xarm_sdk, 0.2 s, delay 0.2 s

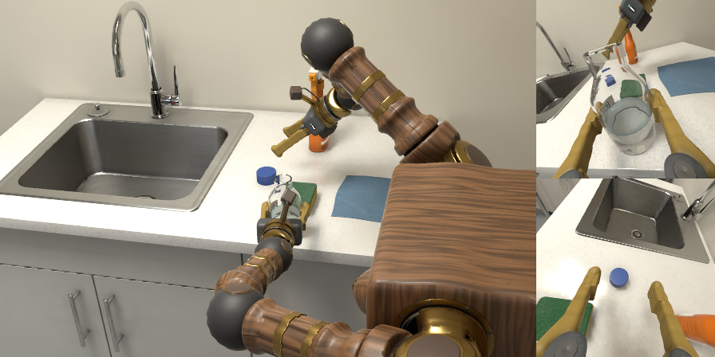R 430 -583 112, 77 -5 -64, -6 -100 0, 74. L 383 -378 57, 13 -98 -17, -99 -14 0, 68. Camera 35 882 927, 25 -82 -52, -97 -25 -6
right.set_servo_cartesian([430.2, -583.1, 111.7, 179.7, -50.5, -3.3])
right.set_gripper_position(632)
left.set_servo_cartesian([383.0, -377.9, 57.4, -180.0, -79.9, -82.2])
left.set_gripper_position(578)

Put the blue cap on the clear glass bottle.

right.set_servo_cartesian([453.9, -587.9, 72.7, 179.5, -51.0, -8.3])
left.set_servo_cartesian([382.3, -378.8, 57.3, -181.4, -80.1, -81.0])
left.set_gripper_position(496)
